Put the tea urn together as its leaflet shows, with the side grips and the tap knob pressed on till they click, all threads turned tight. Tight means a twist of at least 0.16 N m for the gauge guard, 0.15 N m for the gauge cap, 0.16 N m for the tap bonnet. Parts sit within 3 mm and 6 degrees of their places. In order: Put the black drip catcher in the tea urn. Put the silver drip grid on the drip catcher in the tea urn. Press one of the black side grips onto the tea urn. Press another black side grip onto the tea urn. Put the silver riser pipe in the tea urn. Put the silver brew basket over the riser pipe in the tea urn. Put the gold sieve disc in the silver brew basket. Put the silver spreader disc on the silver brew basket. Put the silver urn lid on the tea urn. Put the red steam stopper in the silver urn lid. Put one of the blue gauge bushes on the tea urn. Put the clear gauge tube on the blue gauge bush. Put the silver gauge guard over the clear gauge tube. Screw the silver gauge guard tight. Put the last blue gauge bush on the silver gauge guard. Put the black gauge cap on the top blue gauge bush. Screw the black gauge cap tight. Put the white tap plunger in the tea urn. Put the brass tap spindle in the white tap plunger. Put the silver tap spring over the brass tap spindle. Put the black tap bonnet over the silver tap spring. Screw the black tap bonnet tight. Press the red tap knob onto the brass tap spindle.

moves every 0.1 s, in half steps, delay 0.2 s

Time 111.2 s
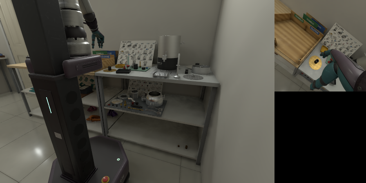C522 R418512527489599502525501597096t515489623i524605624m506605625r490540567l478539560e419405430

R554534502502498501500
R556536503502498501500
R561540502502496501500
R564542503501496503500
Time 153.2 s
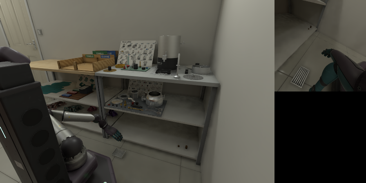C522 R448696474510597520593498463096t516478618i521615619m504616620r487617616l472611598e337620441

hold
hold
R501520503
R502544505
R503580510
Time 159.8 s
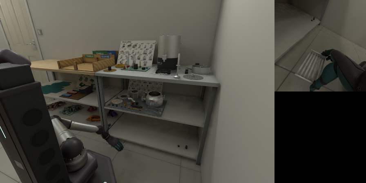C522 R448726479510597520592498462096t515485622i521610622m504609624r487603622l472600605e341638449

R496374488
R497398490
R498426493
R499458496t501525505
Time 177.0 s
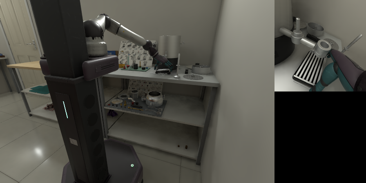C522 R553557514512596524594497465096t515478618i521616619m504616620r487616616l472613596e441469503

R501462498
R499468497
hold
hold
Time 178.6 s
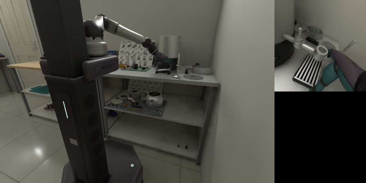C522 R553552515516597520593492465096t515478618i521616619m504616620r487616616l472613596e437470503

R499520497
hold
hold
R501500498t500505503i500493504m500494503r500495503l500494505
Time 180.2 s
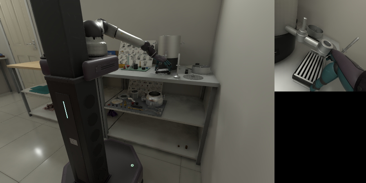C522 R553557515518597518593489466096t514485622i521610622m504609625r487602621l472602604e435476504

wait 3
R498498499
R497496501
hold
hold
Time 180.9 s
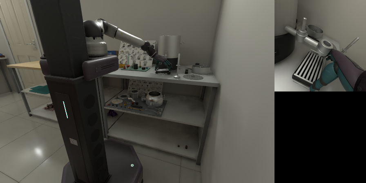C522 R553557515518597518593489466096t515485622i521610622m504608625r487602621l472602604e435476504

hold
R501500498501500503500
Re506498500
R501500496503500503500
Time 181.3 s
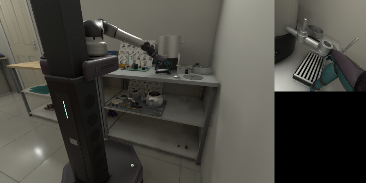C522 R552556515518597518593489466096t515485622i521610622m504608625r487602621l472602604e435476504

R501500496
R501500496503500503500
R501502496
R501502496503500503500
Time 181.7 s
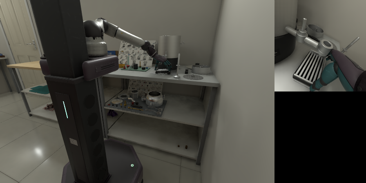C522 R552557515517597519594491466096t515485622i521610622m504608625r487602621l472602604e436475504

hold
R501500496503500503500
R501500496t499515504i500488504
R503500497503500503500
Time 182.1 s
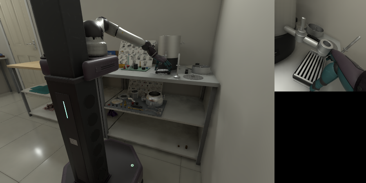C522 R552557515515597520594493466096t515485622i521610622m504608625r487602621l472602604e438473504

hold
hold
R501500498502500501500
hold
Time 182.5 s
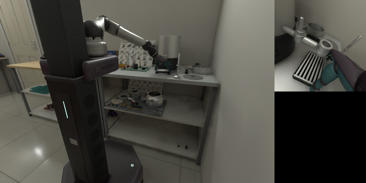C522 R553557515514597521594494466096t514484621i521609623m504608625r487602621l472602604e439471504

hold
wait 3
Rt501517505i499490503m500495501
hold
hold
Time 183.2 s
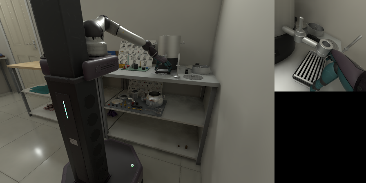C522 R553557515513597522594495466096t514484621i521609623m504608625r487602621l472602604e440471503

Rt500508503i500495502m500497501
R501500496t499500500i501500500m500499500
Rt500497499i500502499m500502499r500502500l500502499
Rt500495497i500504497m500504497r500505500l500505497
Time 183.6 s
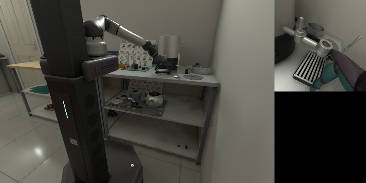C522 R553557515513597522594495466096t514483621i521610622m504608625r487602621l472602604e440471503

Rt500492495i500507496m500508495r500513495l500508495
Rt500496497i500505497m500506496l500507495
Rl500505496
Rt501501500i500500499l500503498
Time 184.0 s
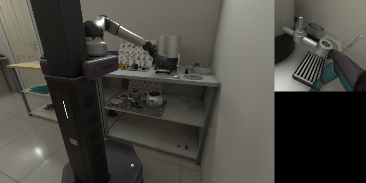C522 R553557515513597522594495466096t514476617i521615619m504614621r487612619l472609599e440471503

Rt501501500i500499500r500501499
Rl499504497
R501494498t500501500
R499482497l500501499e494500500
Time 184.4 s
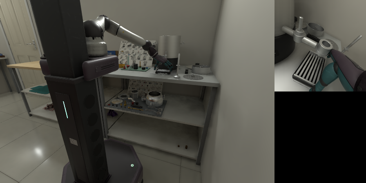C522 R553557515513597522594495466096t515477618i521615618m504616620r487616616l472612597e440471503

R499464497
R499448497
R501442498
R501450498
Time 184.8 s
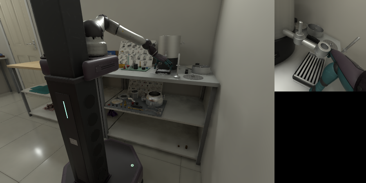C522 R553554515513597522594495466096t515478618i521615619m504616620r487616616l472613596e439470503

R501464498
hold
hold
hold
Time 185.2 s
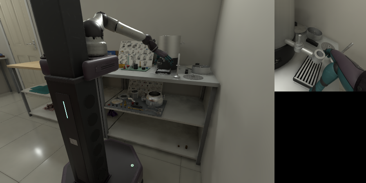C522 R553547515513597522594495466096t515478618i521615619m504616620r487616616l472613596e437466502

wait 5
Rt500502501i500498502m500498501r500491503l500499501
Rt500505503i501494504m501495503r500464502l500482509
Rt500508505i502491505m502493505r502430476l505444505
Rt500508504m502493504r502438456l507430476
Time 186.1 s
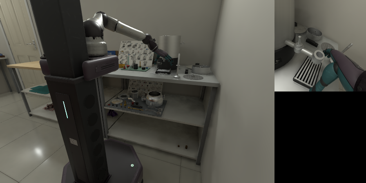C522 R553546515513597522594495466096t515479618i521615619m504616620r487614617l472613596e437466502

Rr503469456l506452455
Rt500502501l503484462
Rl501499487
Rr500500498l501500498
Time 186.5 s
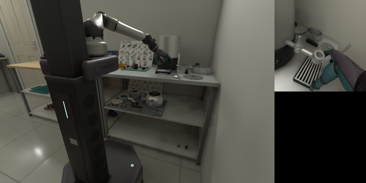C522 R553546515513597522594495466096t515488623i523606624m506608625r489540578l478539577e437466502

Rr500500498l500501498
R504496495499498502500l500501497
R512492491497492501500r500500498
R522484486495482502500r500500498
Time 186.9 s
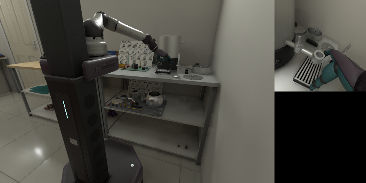C522 R553546515513597522594495466096t515487623i523606624m506607625r490540570l479539561e437466502

R532474481493470502500r500500498
R540468476489462502500r500500498
R547466476487456502500e591406447
R550470479487454502500e594416442
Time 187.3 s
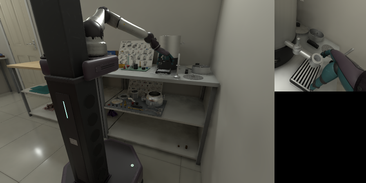C522 R556544513510598520597495476096t515487623i523606624m506607625r490540567l479539560e442459500

R553476487487454500500
R555486494486452497500
R557492501487452495500
R556498505487452495500
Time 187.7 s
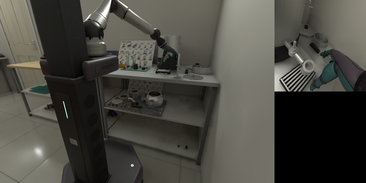C522 R564540510504599514600495502096t515488623i523606624m506607625r490540566l479539560e457445491

R559502508487454494500
R557506512487454494500
R559510514487452494500
R558514516487452494500
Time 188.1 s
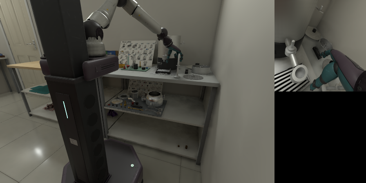C522 R573540511504600507595494529096t515488623i523606624m506607625r490540566l479539560e473439482

R558516516488452492500
R559518519488454492500
R559518519488454492500e570544476
R559520520488454492500e565552483
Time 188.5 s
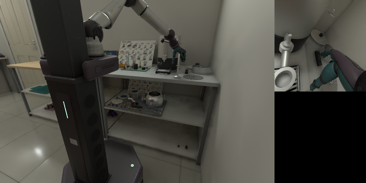C522 R583542514507600501584494554096t515488623i523606624m506607625r490540566l479539560e488441475

R557520520488454492500
R557520520488452492500
R557520520488452492500
R557522520490454492500
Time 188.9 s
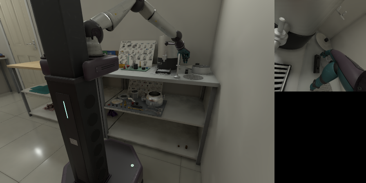C522 R593546517512599495566496575096t515488623i523606624m506607625r490540566l479539560e498449471

R553522518490458492500
R542526514491466495500
R526530509495478496500
R514528503497488497500
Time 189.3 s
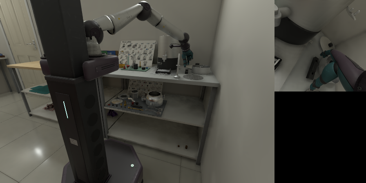C522 R602550520517598493545499589096t515488623i523606624m506607625r490540566l479539560e508460469

R504518501
hold
hold
hold
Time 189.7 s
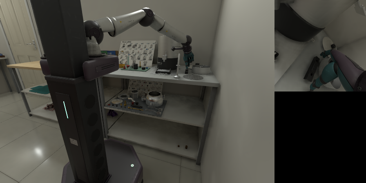C522 R605554521519598492538500592096t515488623i523606624m506607625r490540566l479539560e513468467

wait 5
R496496501
hold
hold
hold
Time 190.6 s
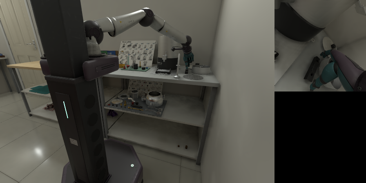C522 R605554521519598492538500592096t515488623i523606624m506607625r490540566l479539560e513469467

hold
R497506501500498500500
R497516501
R497530501
R496538499
R496536499
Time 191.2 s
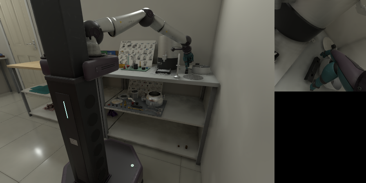C522 R605555522519598492537500593096t515488623i523606624m506607625r490540566l479539560e513469468

R498526499
R498516499
hold
hold
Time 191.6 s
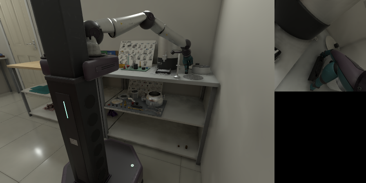C522 R605561522519598492537500593096t515488623i523606624m506607625r490540566l479539560e514473468

Rt500505501i500496501m500494500
hold
Rt500499500m500494500
Rt500508502i500495502m500498501
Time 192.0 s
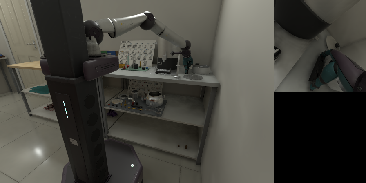C522 R605562522519598492537500593096t515488623i523606624m506605625r490540566l479539560e514473467

Rt500518504i500491502m500494501r500500497l500500498
Rt501528504i500488503m500491501l501500497
Rt501528504i500486503m500489501r500500497
Rr500500497l501501497
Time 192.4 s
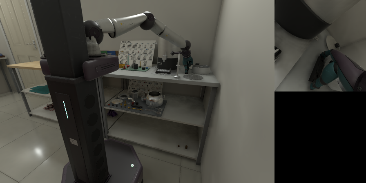C522 R605562522519598492537500593096t515489623i523604625m506602625r490540566l479539559e514473467

Rm500488500r500500497
Ri499486503r500500497l500500498
Rt502526503r500500497l500500498
hold
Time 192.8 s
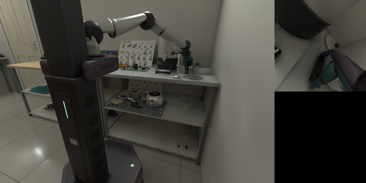C522 R605562522519598492537500593096t514491624i524604625m507602625r490540561l479540555e514473468

Rr500501497l500501498
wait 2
R498484499r500501499l500501499
R498468499
R498440499
R498418499r500502499
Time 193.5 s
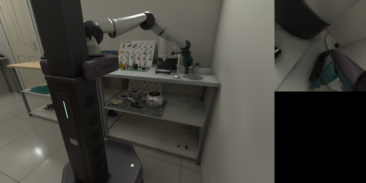C522 R605562522519598492537501593096t515491624i524603625m507602625r490541557l478541552e514473467

R497410497
R499412497e480458502
R498428499e486470504
R498446499e490480503
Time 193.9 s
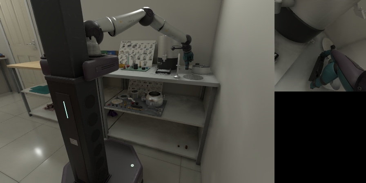C522 R605551522519598492537500593096t515491624i524603625m507602625r490543556l478542551e512467467

R496468499e495490502
hold
hold
R498496499
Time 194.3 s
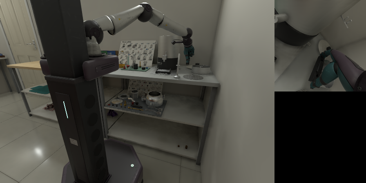C522 R605541522519598492537500593096t515491624i524603625m507602625r490543556l478542551e510462467

hold
hold
B502497500
B507489501
B516477502
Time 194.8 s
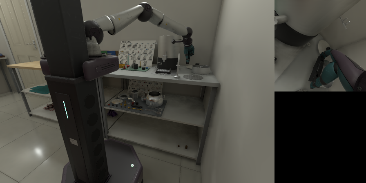C522 R605541522519598492537500593096t515491624i524603625m507602625r490543556l478542551e510462467

B524466503
B529458504
B532453504
B533451504
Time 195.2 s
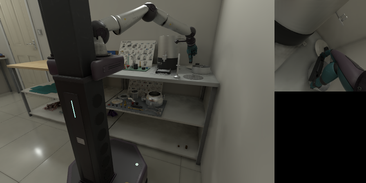C522 R614541525520598492537500593096t515491624i524603625m507602625r490543556l478542551e520462470

B532453504
B529459504
B523468503
B515479502
